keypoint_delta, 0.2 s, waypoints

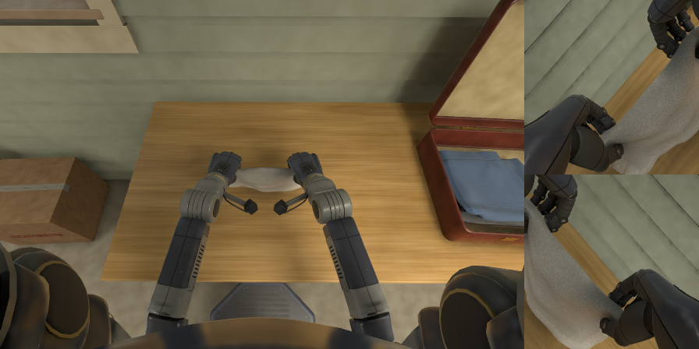R 98 632 371, 0 93 37, -29 -35 89, 12, tips 15 34 124, 21 60 126, 4 61 126, -13 55 122, -28 57 109. L -84 632 372, -1 93 37, -29 35 -89, 11, tips 15 -33 124, 21 -60 125, 4 -58 125, -13 -53 121, -28 -55 109. Base. Head 1 60. Camera 1560, 0 87 50, 100 0 0

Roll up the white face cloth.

R501497501499496514502497506t500501500i500499499m500500500r500500500l500500500 L500498501502495514500496505t500498500i500502499m500501500r500500500l500499500 E500499
